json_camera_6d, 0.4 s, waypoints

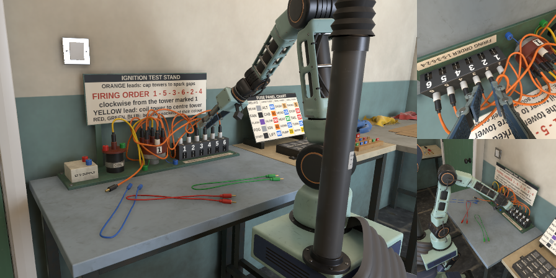R -8 -59 1245, -60 52 61, -73 -6 -68, 24. Base. Camera 387, 2 -97 -23
{"arm": {"position": [-0.008, -0.059, 1.245], "rotation": [0.311, 0.855, -0.416, -0.733, -0.062, -0.677], "gripper": 0.024}, "base": [0.000, 0.000, 0.000]}

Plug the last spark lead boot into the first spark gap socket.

{"arm": {"position": [-0.052, -0.045, 1.160], "rotation": [0.204, 0.622, -0.756, -0.818, -0.316, -0.481], "gripper": 0.024}, "base": [0.000, 0.000, 0.000]}
